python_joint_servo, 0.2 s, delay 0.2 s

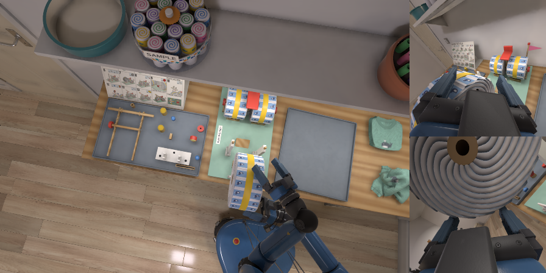R joints -44 -1 87 105 -39 -58, 359 245 213, 14 98 11, 70 -2 -72, 94. L joints -27 0 134 -62 -85 10, 506 222 384, 74 62 -27, 44 -75 -50, 94. Torso joints 827. Base. Camera 366 424 1312, 22 4 -98, 18 -98 0
right.servo_j([-0.771, -0.014, 1.516, 1.832, -0.684, -1.012])
right.gripper.move(0.094)
left.servo_j([-0.465, 0.006, 2.343, -1.088, -1.487, 0.170])
left.gripper.move(0.094)
torso.move(0.827)
base.move(0.000, 0.000, 0.000)

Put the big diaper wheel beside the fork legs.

right.servo_j([-0.766, 0.003, 1.511, 1.878, -0.676, -1.038])
left.servo_j([-0.471, 0.009, 2.325, -1.103, -1.511, 0.212])
